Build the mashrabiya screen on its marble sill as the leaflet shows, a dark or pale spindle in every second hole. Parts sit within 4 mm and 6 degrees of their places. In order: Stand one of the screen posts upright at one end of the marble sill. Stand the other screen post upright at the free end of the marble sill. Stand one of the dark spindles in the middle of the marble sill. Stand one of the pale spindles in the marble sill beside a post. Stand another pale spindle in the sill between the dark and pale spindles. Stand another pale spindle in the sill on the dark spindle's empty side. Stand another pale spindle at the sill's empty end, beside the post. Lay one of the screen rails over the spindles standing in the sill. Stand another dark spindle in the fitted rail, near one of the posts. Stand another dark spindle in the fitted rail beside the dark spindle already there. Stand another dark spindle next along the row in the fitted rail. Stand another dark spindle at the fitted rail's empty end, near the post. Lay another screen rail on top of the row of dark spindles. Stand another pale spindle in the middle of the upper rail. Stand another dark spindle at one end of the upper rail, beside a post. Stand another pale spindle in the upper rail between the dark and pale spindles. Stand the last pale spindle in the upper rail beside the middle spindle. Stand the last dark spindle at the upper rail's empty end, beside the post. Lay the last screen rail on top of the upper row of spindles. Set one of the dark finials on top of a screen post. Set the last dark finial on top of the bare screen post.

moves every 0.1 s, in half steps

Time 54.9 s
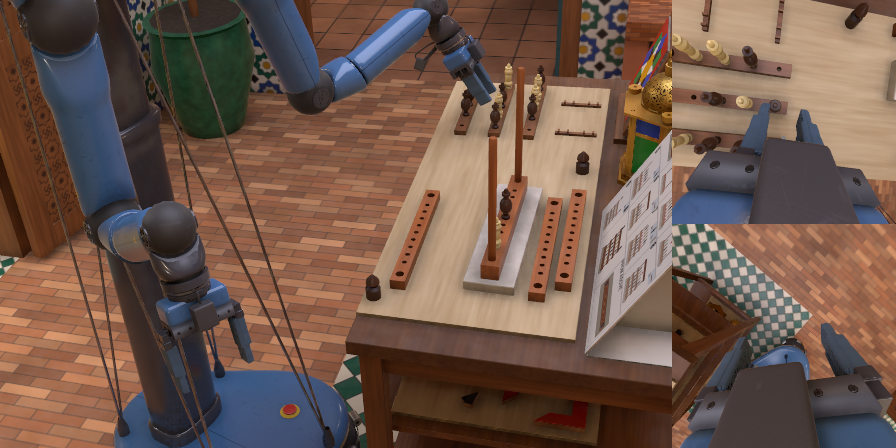C533 R434737507516596475416500446094e385716582 L561739720550585482467500405038e466712688

L519516596500492500500
L514522567500494500500
L509526534502496500500
L502516511
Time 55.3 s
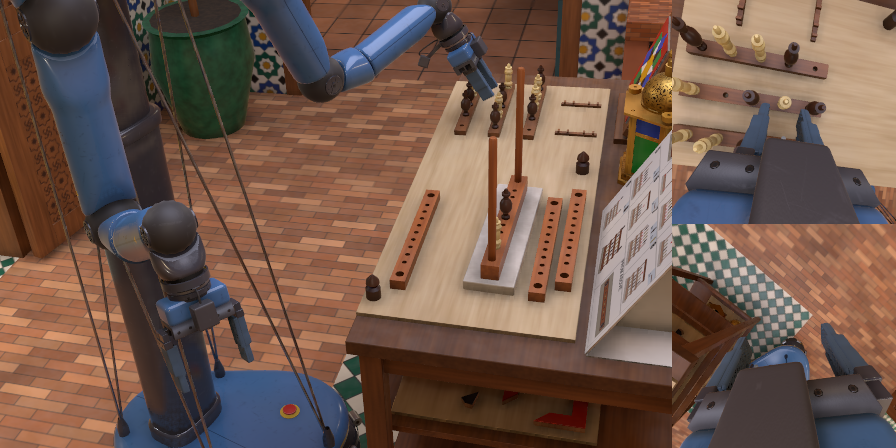C533 R434737508516596475416500446094e385716582 L564744733550585484471500404038e471709695

L500504502
hold
hold
L507510497
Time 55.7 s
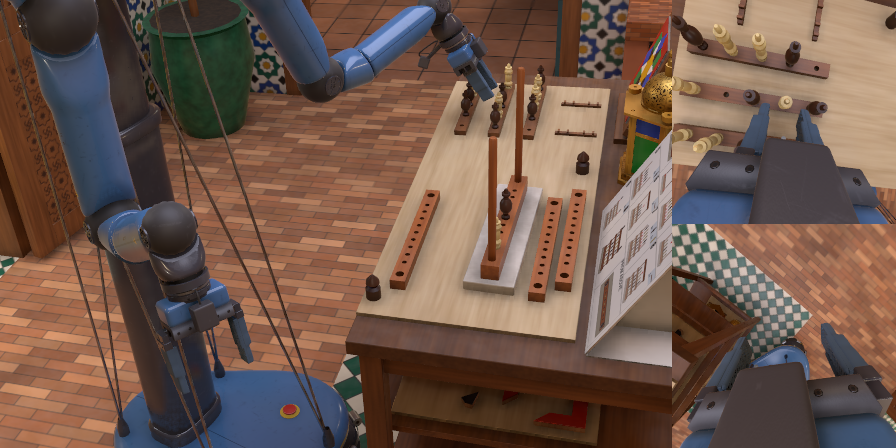C533 R433737507516596475416500446094e385716582 L564744733551585485471500404038e471709694

L513524494
L520534491
L524540490
L522536491
